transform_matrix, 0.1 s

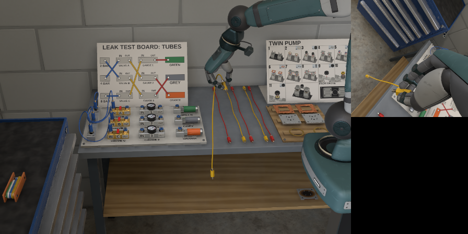R 388 -217 1161, -36 -20 -91, 93 -3 -36, 5, tips 16 34 124, 23 53 125, 7 55 125. Base. Camera 626 1038 1797, -5 -85 -52, -100 6 0
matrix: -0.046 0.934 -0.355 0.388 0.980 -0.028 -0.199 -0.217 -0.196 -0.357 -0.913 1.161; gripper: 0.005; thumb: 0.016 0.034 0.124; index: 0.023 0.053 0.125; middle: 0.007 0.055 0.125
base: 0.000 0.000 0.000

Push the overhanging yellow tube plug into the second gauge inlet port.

matrix: -0.067 0.939 -0.336 0.395 0.977 -0.006 -0.212 -0.208 -0.201 -0.343 -0.918 1.148; gripper: 0.000; thumb: 0.015 0.046 0.120; index: 0.023 0.050 0.123; middle: 0.006 0.047 0.121
